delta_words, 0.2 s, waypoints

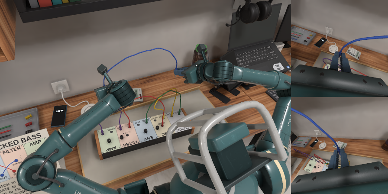R 136 562 701, -59 50 63, 73 -1 69, 8. L -152 572 605, -41 58 70, 87 1 50, 8. Base. Camera 919, 0 71 70, 100 0 0

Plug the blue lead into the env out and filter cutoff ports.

R left 9 near 11 tipaway 0 close 8 L left 1 up 1 near 5 tipaway 0 close 8 B500500500
